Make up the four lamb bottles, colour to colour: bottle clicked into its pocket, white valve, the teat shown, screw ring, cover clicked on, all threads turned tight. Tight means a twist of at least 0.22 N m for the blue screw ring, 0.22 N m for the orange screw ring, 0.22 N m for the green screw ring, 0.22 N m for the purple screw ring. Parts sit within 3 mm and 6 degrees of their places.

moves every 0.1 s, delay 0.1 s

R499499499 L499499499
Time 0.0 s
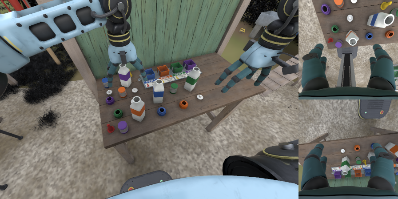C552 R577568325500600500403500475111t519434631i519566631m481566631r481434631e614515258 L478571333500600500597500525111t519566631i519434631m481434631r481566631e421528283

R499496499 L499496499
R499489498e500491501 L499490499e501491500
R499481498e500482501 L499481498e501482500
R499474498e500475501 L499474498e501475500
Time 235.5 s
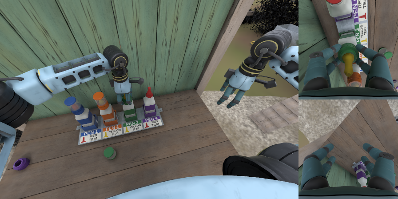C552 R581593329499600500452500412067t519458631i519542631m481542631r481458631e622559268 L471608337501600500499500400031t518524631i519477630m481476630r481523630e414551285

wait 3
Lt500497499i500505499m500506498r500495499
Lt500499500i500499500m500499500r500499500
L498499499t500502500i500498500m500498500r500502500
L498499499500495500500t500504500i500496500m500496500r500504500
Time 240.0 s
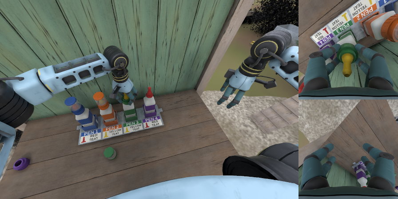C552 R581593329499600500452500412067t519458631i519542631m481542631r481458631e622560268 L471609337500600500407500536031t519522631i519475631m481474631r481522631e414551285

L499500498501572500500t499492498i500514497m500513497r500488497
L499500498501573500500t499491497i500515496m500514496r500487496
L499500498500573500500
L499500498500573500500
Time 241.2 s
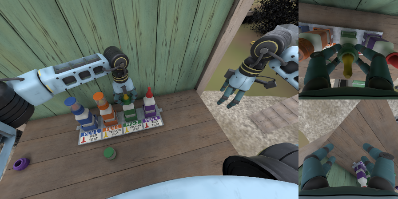C552 R581593329499600500452500412067t519458631i519542631m481542631r481458631e622560268 L471609337501600500597500525030t519523631i519476631m481475631r481523631e414552285

L498500499500573500500
L498500499501573500500
L498500499501573500500
L497500499500573500500
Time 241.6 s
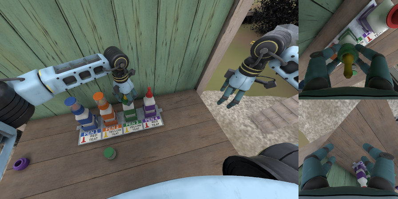C552 R581593329499600500452500412067t519458631i519542631m481542631r481458631e622560268 L471609337500600500583500444030t519523631i519476631m481475631r481523631e414552285

L498500499500573500500
L498500499500569500500
L498500499500549500500
L498500499500527500500
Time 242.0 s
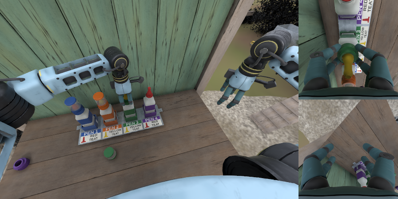C552 R581593329499600500452500412067t519458631i519542631m481542631r481458631e622560268 L471609337500600500513500401030t519523631i519476631m481475631r481523631e414552285

hold
hold
hold
hold
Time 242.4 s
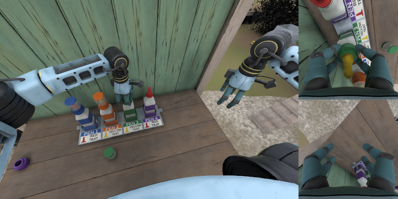C552 R581593329499600500452500412067t519458631i519542631m481542631r481458631e622560268 L471609337500600500489500401030t519523631i519476631m481475631r481523631e414552285

L498499499t500495499i500507498m500506499r500493498
L498498499t500499500i500501500m500499500r500501500
Lt500502500i500498500m500498500r500502500
L498499500500495500500t500504500i500496500m500496500r500504500
L498499499500476500500t500507500i500494500m500494500r500507500
L499499499500453500500t500507500i500494500m500496500r500507500
L499499499500437500500t500504500i500497500m500498500r500504500
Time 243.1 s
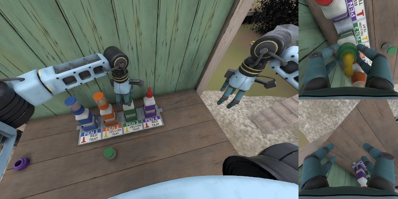C552 R581593329499600500452500412067t519458631i519542631m481542631r481458631e622560268 L471609337500600499504499400042t519529631i519471631m481470631r481528631e414552285

L500499499500430500500t500501500e500496500
L500499499500428500500
L500499498500427500500
L499500498500427500500
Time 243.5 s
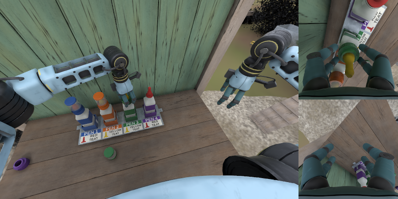C552 R581593329499600500452500412067t519458631i519542631m481542631r481458631e622560268 L471609337500600500567499426046t519532631i519469631m481469631r481531631e414551285

L499500498500427500500
L499500499500427500500
L499499499500427500500
L499499499500427500500
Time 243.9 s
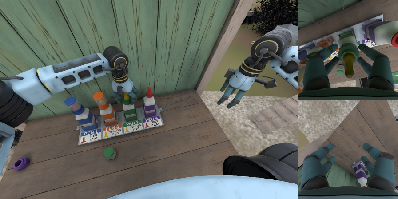C552 R581593329499600500452500412067t519458631i519542631m481542631r481458631e622560268 L471609337501600500600499502046t519532631i519469631m481469631r481531631e414551285

L499499499500427500500
L499500499500427500500
L500500499500427500500
L500500498500428500500
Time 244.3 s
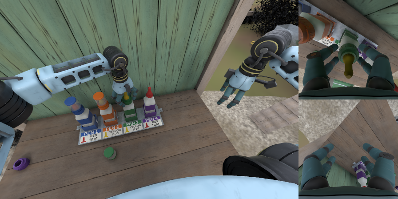C552 R581593329499600500452500412067t519458631i519542631m481542631r481458631e622560268 L471609337501600500565500576046t519532631i519469631m481469631r481531631e414551285

L500499498499428500500
L499499498499427500500
L499499499499427500500
L499500499500427500500
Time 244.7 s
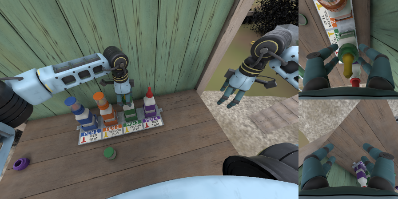C552 R581593329499600500452500412067t519458631i519542631m481542631r481458631e622560268 L471609337500600500486500599046t519532631i519469631m481469631r481531631e414551285

L499500499500427500500
L499500499500427500500
L499499499500431500500
L499499499500451500500
